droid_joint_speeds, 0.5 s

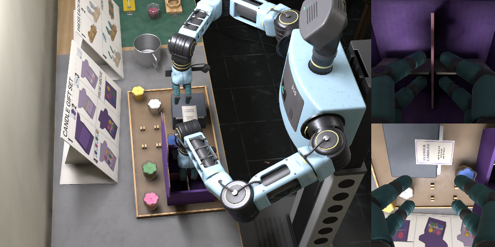R joints 74 55 -73 117 84 -98 -29, 421 -194 196, 0 0 -100, 0 100 0, 50, tips 19 -33 131, 19 34 131, -19 33 131, -19 -33 131. L joints 67 22 -91 95 68 -83 -15, 423 28 49, 0 0 -100, 0 100 0, 16, tips 19 16 131, 19 -16 131, -19 -16 131, -19 16 131. Torso joints 751. Base. Camera 588 1081 1663, -9 -61 -79, -99 11 2

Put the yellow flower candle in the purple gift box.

[-0.08, 0.10, -0.02, -0.32, -0.13, 0.18, -0.42, 0.52, 0.000, 0.000, 0.000, 0.000, 0.000, 0.000, 0.000, 0.000, 0.000, 0.000, 0.000, 0.000, 0.18, 0.19, 0.19, 0.28, 0.21, -0.25, 0.02, 0.56, 0.000, 0.032, 0.000, 0.000, -0.033, 0.000, 0.000, -0.034, 0.000, 0.000, 0.034, 0.000, 0.000, 0.000, 0.000, 0.000]
